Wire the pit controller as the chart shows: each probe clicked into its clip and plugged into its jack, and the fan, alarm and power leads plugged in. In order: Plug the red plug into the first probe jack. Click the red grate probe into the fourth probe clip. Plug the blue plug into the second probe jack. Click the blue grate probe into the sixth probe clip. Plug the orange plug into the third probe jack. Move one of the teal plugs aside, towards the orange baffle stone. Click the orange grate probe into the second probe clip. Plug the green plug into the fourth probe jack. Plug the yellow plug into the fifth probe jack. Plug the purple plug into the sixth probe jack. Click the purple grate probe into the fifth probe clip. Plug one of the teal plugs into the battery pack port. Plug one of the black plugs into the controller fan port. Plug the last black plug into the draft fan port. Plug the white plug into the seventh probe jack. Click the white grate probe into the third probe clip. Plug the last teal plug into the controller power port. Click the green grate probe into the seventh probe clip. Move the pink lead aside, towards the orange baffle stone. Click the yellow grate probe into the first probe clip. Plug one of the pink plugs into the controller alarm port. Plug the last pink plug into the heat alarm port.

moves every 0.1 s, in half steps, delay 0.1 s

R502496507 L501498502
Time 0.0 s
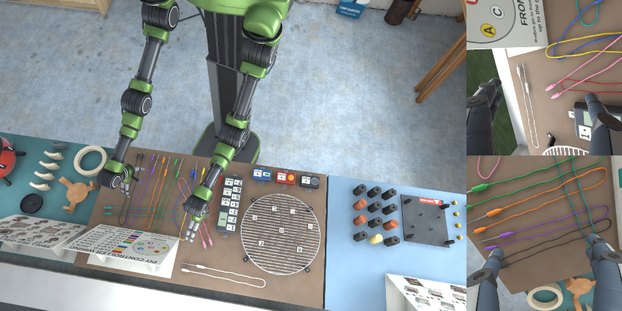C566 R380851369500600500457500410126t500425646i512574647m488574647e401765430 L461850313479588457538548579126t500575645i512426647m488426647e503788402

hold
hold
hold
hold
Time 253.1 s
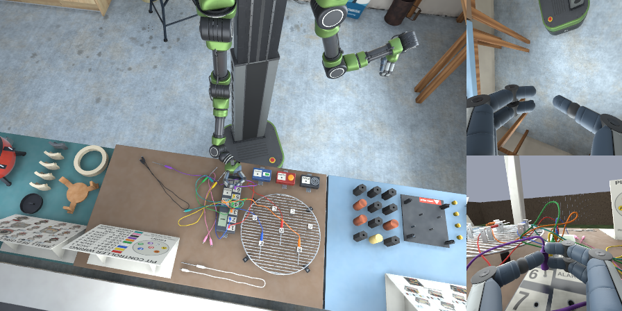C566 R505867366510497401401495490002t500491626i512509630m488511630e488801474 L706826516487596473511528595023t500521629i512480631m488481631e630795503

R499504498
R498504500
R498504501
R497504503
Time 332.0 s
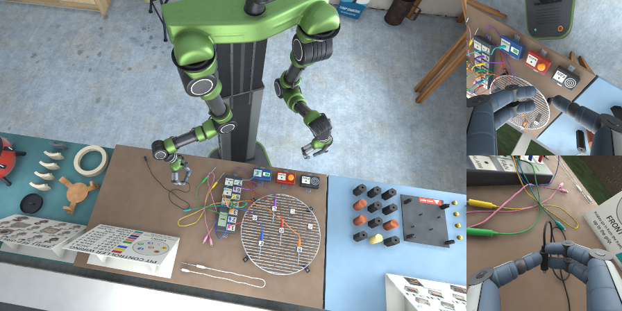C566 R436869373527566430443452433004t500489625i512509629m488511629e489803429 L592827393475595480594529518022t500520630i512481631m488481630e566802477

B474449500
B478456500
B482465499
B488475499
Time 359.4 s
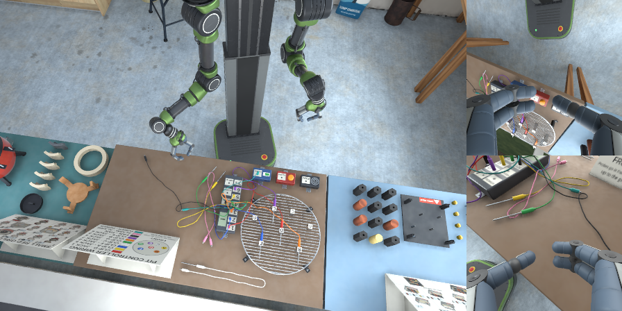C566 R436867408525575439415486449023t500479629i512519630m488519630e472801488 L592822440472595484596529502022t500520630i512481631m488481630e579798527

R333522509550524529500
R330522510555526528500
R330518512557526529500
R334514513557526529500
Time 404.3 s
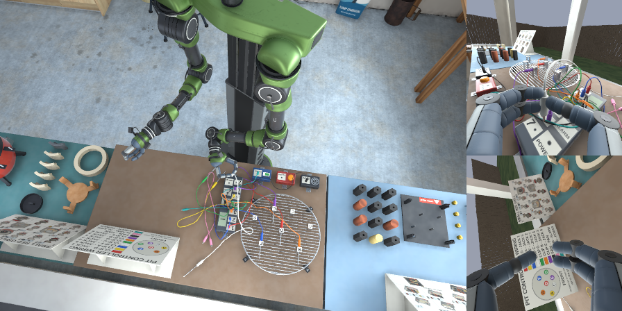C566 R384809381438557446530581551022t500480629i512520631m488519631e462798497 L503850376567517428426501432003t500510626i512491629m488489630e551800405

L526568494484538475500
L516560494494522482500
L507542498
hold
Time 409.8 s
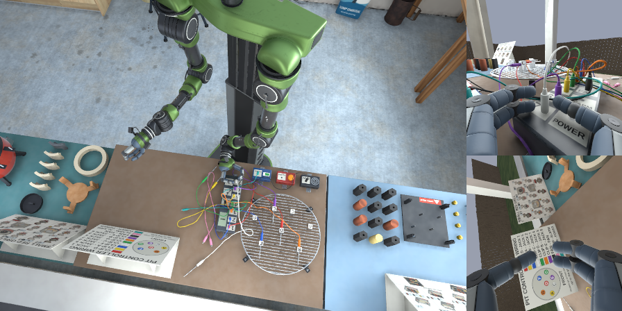C566 R384808381438557446530581551022t500480629i512520631m488519631e462798497 L508871376548496412413509452023t500521629i512480630m488481631e539801409

L478488546
L467452558501498502500
L465420555503494505500
L456418536511478515500
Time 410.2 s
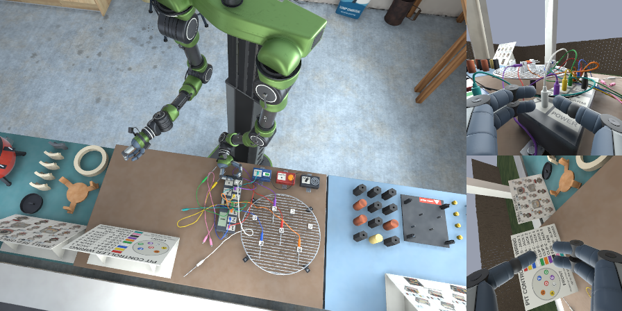C566 R384808381438557446530581551022t500480629i512520631m488519631e462798497 L506870380547496412412509452023t500521629i512480631m488481631e537801410

L447440513521464524500
L436462486526452534500
L430474466528450542500
L431478445529452549500
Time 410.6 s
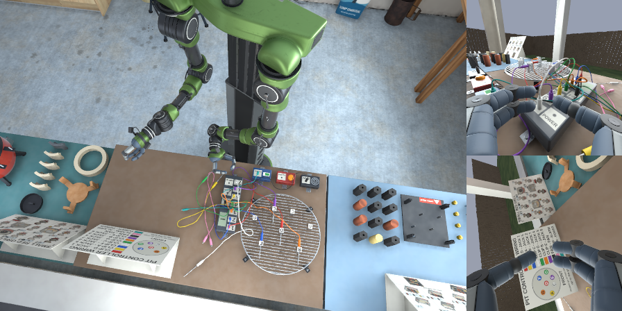C566 R384808381438557446530581551022t500480629i512520631m488519631e462798497 L497859385561511421421504439023t500521629i512480631m488481631e539801409

L435480425527456555500
L441478406525462562500
L447476391522468568500
L450472380515472570500
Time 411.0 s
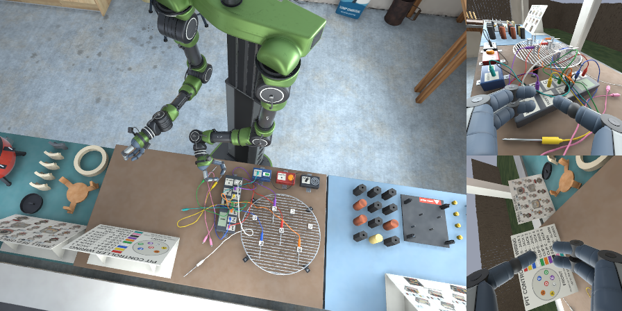C566 R384809381438557446530581551022t500480629i512520631m488519631e462798497 L488857377572537441437497422023t500521629i512480631m488481631e536801410

L453470376511476569500
L461472395504482557500
L471478420501488544500
L481486452
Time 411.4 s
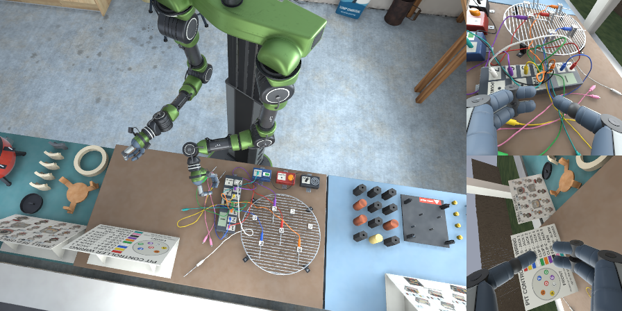C566 R384808381438557446530581551022t500480629i512520631m488519631e462798497 L478853356558569458457483412023t500521629i512480631m488481631e537801409

hold
hold
hold
hold
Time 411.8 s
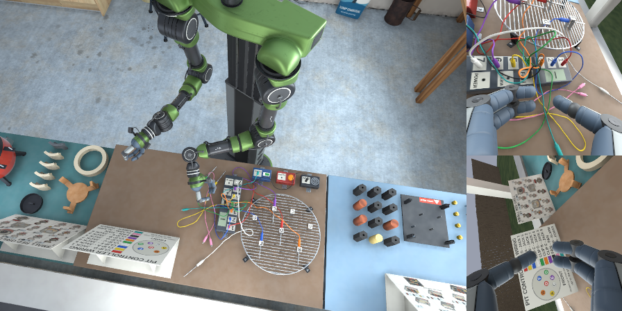C566 R384809381438557446530581551022t500480629i512520631m488519631e462798497 L476851350552575459461478411023t500521629i512480631m488481631e537801409

B500499500
B504493500
B511482500
B518469500
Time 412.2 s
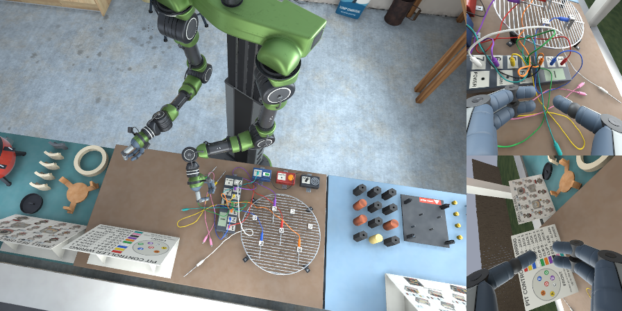C566 R383808381438557446530581551022t500480629i512520631m488519631e461798498 L475851350551575459461478411023t500521629i512480631m488481631e536801409

B523459500
B527452500
B529449499
B529451499
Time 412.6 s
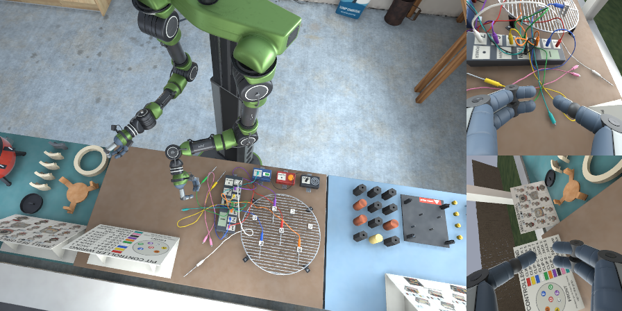C566 R361809385438557446530581551022t500480629i512520631m488519631e443798500 L453851354552575459461478411023t500521629i512480631m488481631e517801412

L506500500500500502500 B525457500
B520466500
B513477500
B506490500
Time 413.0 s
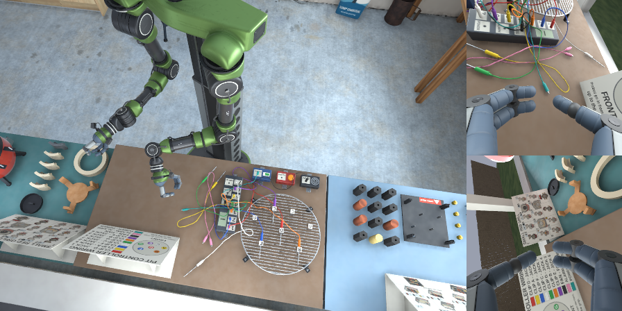C566 R341809387438557446530581551022t500480629i512520631m488519631e421798504 L433851356552575458461478411023t500521629i512480631m488481631e496801415

hold
hold
hold
hold
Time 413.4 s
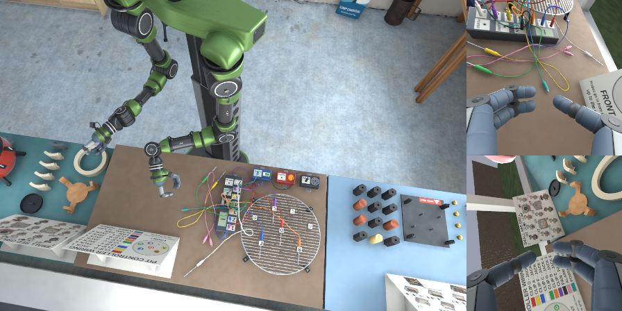C566 R341808388438557446530581551022t500480629i512520631m488519631e418798504 L432851357551575458461477411023t500521629i512480631m488481631e493801415

hold
hold
hold
hold
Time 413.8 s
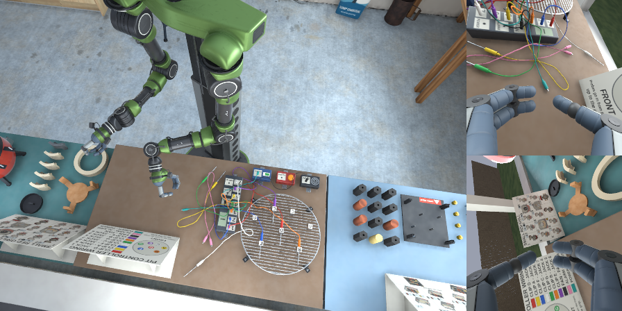C566 R339809388438557446530581551022t500480629i512520631m488519631e418798504 L431851356551575458461477411023t500521629i512480631m488481631e493801415

L506498501
hold
hold
hold
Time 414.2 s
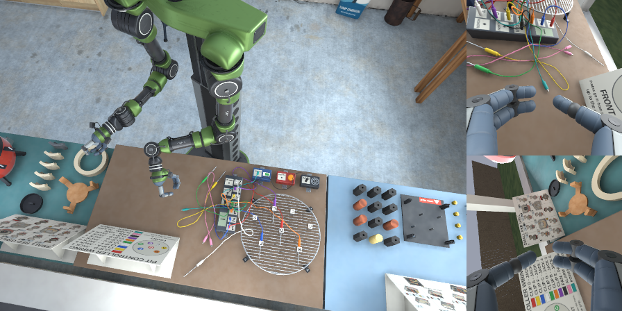C566 R340808388438557446530581551022t500480629i512520631m488519631e418798504 L431851357551575458461477411023t500521629i512480631m488481631e493801415

hold
R501502502 L501502502
R503514503e500516500 L502516500e500516500
R504532501e500534500 L502534500e500534500
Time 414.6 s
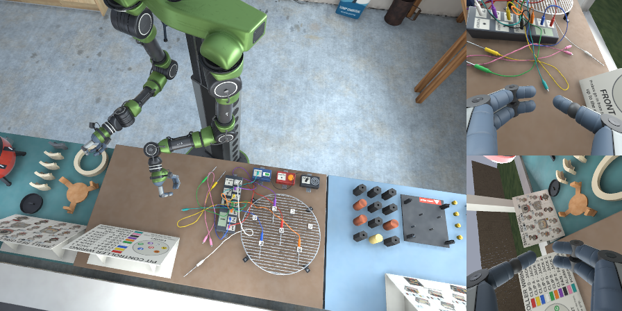C566 R339809388438557446530581551022t500480629i512520631m488519631e418798504 L431852357551575458461477411023t500521629i512480631m488481631e493801415

R502550500e500550500 L502550500e500550500
R502556500e500556500 L502554500e500556500
R502550500e500554500 L501550502e502554500
R501534502e500540500 L501534502e502540500
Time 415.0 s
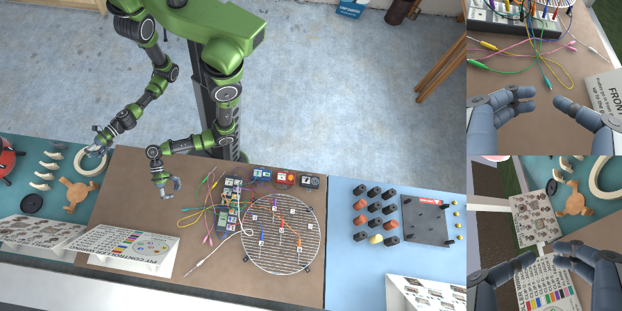C566 R340817388438557446530581551022t500480629i512520631m488519631e418804504 L431859356551575458461477411023t500521629i512480631m488481631e493807415

hold
hold
hold
R502500500
hold
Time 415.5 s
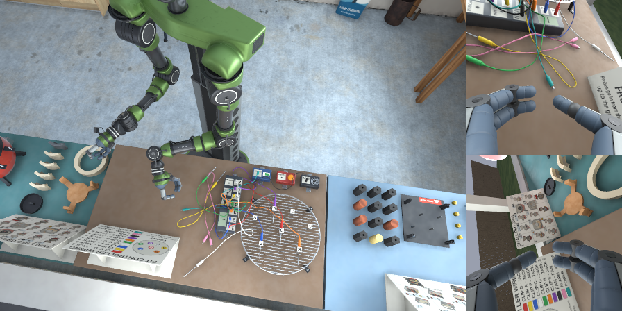C566 R340820388438557446530581551022t500480629i512520631m488519631e418809504 L431862357551575458461477411023t500521629i512480631m488481631e493812415

R502500500
L503500497500498500500
L509502480503490505500
L518506455506480510500
L530510423508466517500
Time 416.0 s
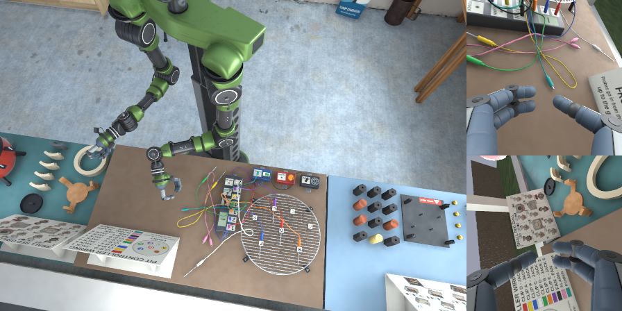C566 R339820388438557446530581551022t500480629i512520631m488519631e418809504 L432863356551576459462477410023t500521629i512480631m488481631e492812415

L539514398511456521500
L547516382512450526500
L550518377511448530500
L553516373509450531500
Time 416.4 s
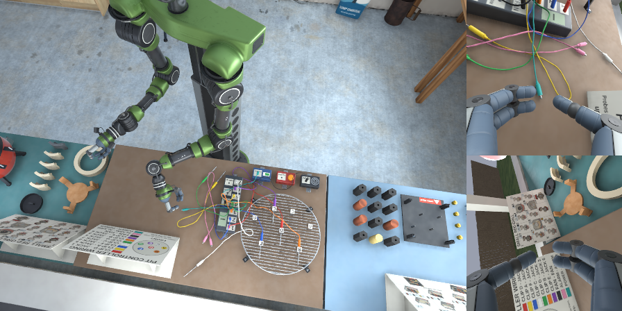C566 R340820388438557446530581551022t500480629i512520631m488519631e418809504 L436865344551582473481480404023t500521629i512480631m488481631e488812412

L553516373506450533500
L556514372506452533500
L556516372504454534500
L558516372504456534500
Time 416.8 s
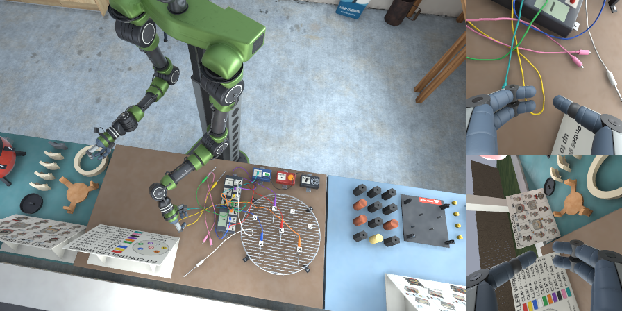C566 R340820388438557446530581551022t500480629i512520631m488519631e418809504 L445868322539592493516485402023t500521629i512480631m488481631e482810403

L558514370504456534500
L560514371503458536500
L560512371501458537500
L559512375501460537500
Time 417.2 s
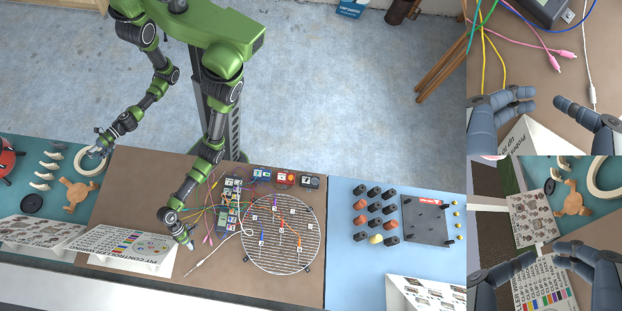C566 R340820388438557446530581551022t500480629i512520631m488519631e418809504 L454871301522598503541494409023t500521629i512480631m488481631e479807389

L557508384499464535500
L547506407499470529500
L535502435499478520500
L520500464
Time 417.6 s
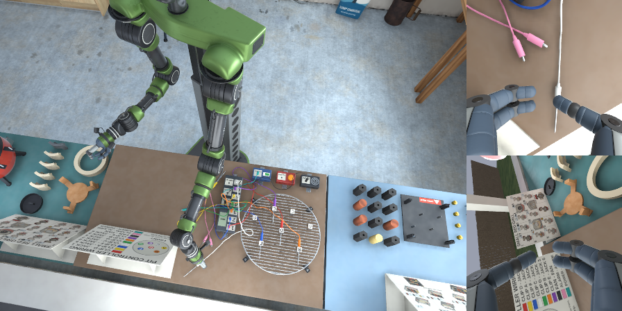C566 R340820387438557446530581551022t500480629i512520631m488519631e418809504 L462874282501600506560504420023t500521629i512480631m488481631e480801373

L510498486499494506500
hold
hold
L500498502
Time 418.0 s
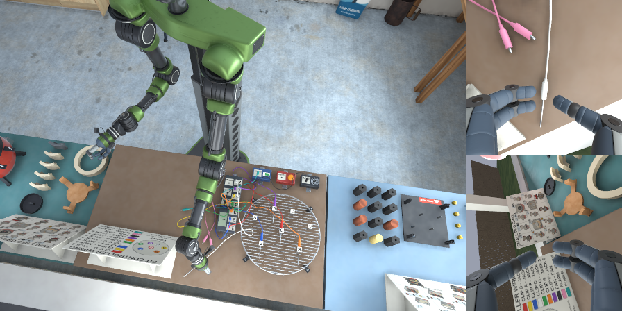C566 R340820387438557446530581551022t500480629i512520631m488519631e418809504 L465874277496600506564507423023t500521629i512480631m488481631e481798369

hold
L500500502
L500506502
L499514504
L499524504500502500500
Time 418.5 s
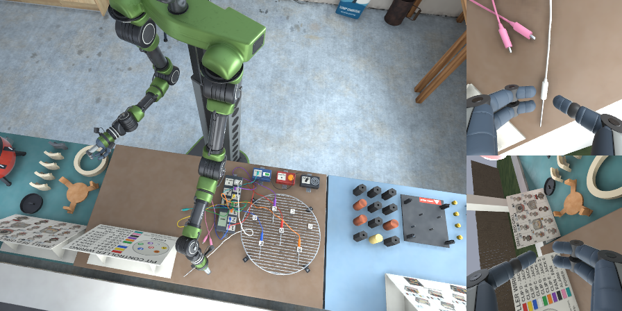C566 R340820387438557446530581551022t500480629i512520631m488519631e418809504 L464874277495600506564507423023t500521629i512480631m488481631e480798369

L499532504
L499538504
L499540504
L500536502
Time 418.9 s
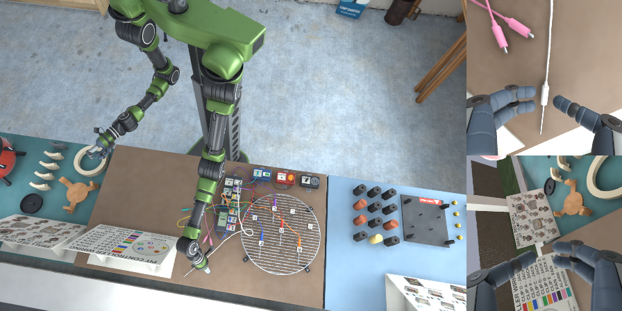C566 R340820388438557446530581551022t500480629i512520631m488519631e418809504 L464879278496600506563507423023t500521629i512480631m488481631e480798367

L501532502
L501526504
L501520504498500500500
hold
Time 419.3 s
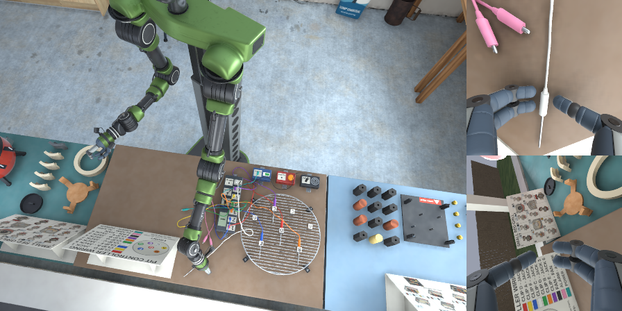C566 R340820387438557446530581551022t500480629i512520631m488519631e418809504 L464885278496600506563507423023t500521629i512480631m488481631e479796365

hold
Lt500501502
Lt500501503
hold
Lt500502503i500501500m500501500
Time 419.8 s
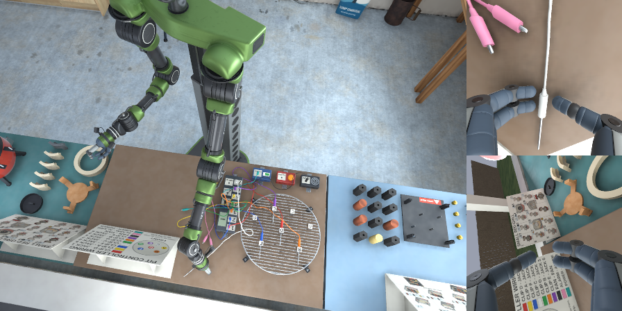C566 R340820388438557446530581551022t500480629i512520631m488519631e418809504 L464885277496600504563506423021t500519628i512480631m488481631e479796365

L500510508t500497502i500505500m500505500
L500512508
L500514508t500497501i500505500m500505500
Lt500497501i500505500m500505500
Lt500497502i500505500m500505500
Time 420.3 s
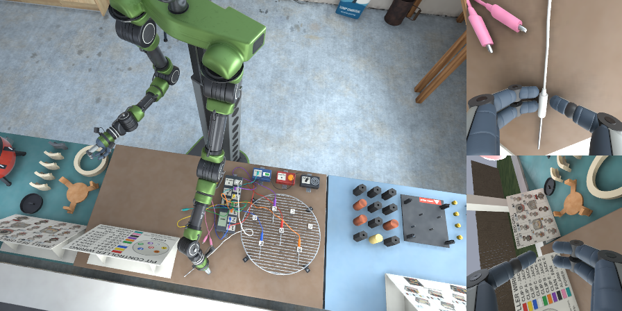C566 R340820388438557446530581551022t500480629i512520631m488519631e418809504 L464886277496600504563506423014t500516628i512485631m488485631e479796365

Li500505500m500505500
Lt500503502i500505500m500500499
Lt500500501i500502499m500502499
Lt500495497i500505496m500506496
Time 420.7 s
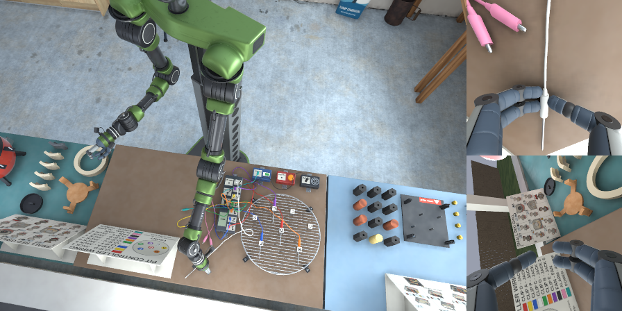C566 R340820388438557446530581551022t500480629i512520631m488519631e418809504 L464886277496600504563506423007t500513628i512489631m488489631e479796365

Lt500489495i500507495m500510495
Lt500489494i500508495
hold
Li500508496
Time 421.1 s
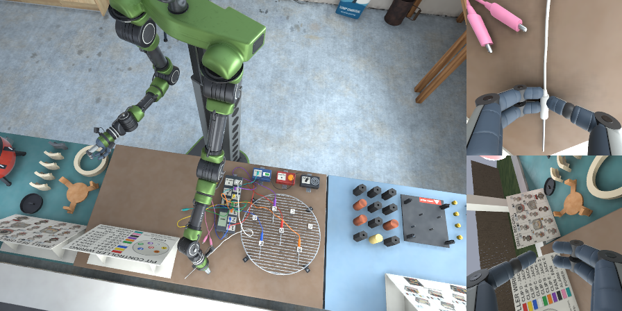C566 R340820388438557446530581551022t500480629i512520631m488519631e418809504 L464886277496600504563506423004t500511626i512490629m488490630e479796365

hold
Lt500491496m500509496
hold
L502506509
L500486506
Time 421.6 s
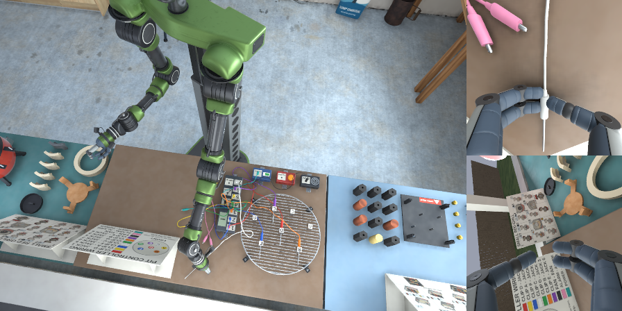C566 R340820388438557446530581551022t500480629i512520631m488519631e418809504 L464886277496600505563506423004t500511626i512491629m488490629e479796364

L501458504500500500500
L516414500494498499500
L535374499490494499500
L557352504486492498500
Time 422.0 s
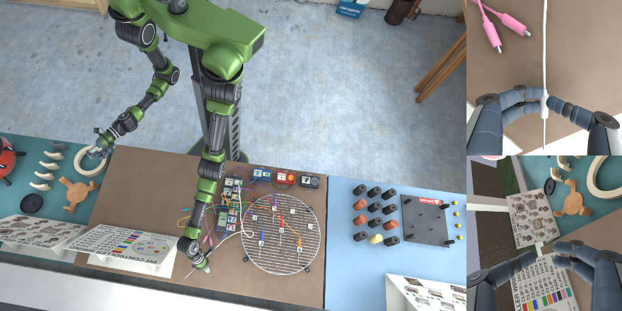C566 R340820387438557446530581551022t500480629i512520631m488519631e418809504 L465879277496600503563505423004t500511626i512490630m488490630e480798368

L570344510484490500500
L577342516483488502500i500509495m500510494
L580344517483486502500
L580344518483488502500
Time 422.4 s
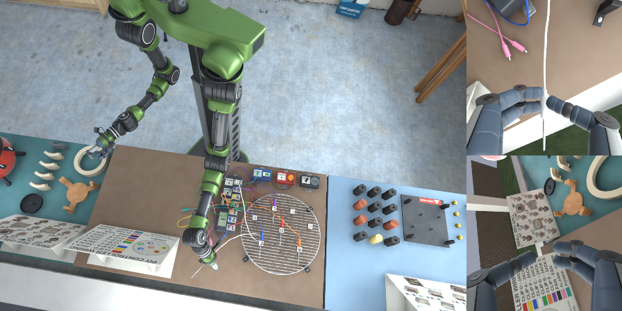C566 R340820388438557446530581551022t500480629i512520631m488519631e418809504 L476854278496600494568498426004t500511626i512490630m488490630e485804378

L579344520483488502500
L579342522481488501500
L579342522481488501500
L580342527479488501500
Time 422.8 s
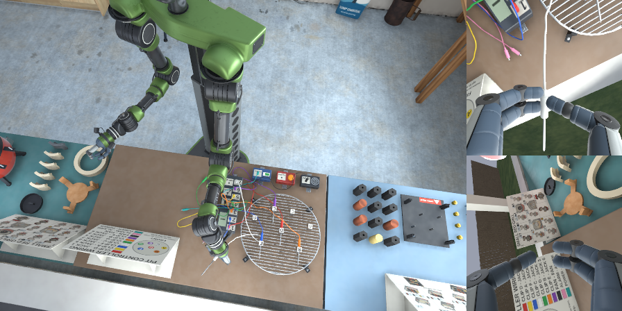C566 R340820387438557446530581551022t500480629i512520631m488519631e418809504 L488829281495598483573492432004t500511626i512490630m488490630e490806382

L578344533480490497500
L578354549481488485500
L577366569481484470500
L577378592484480457500
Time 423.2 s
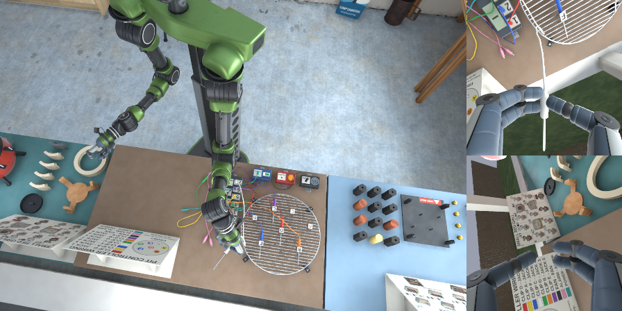C566 R340820387438557446530581551022t500480629i512520631m488519631e418809504 L500808285498596473576484437004t500511626i512490630m488490630e492806382

L575388608487474447500
L573394618492470444500
L572398622494466445500
L574400622497460446500
